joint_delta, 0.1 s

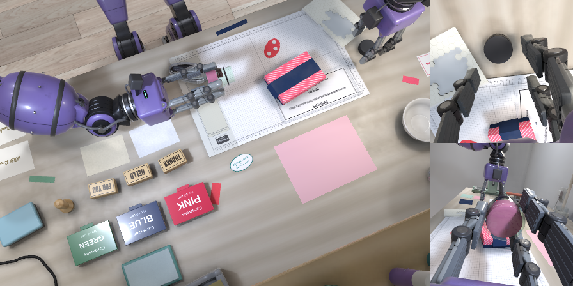R joints 99 76 -85 113 40 38 -145, 559 40 894, 9 99 14, 100 -8 -4, 38. L joints 100 104 -70 98 -78 79 114, 571 446 805, 0 -2 -100, 100 9 0, 60. Torso joints 246. Camera 880 -83 1651, -24 10 -97, 38 93 0

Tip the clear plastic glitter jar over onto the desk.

R543508457507442435553488 L515514523511541523502500
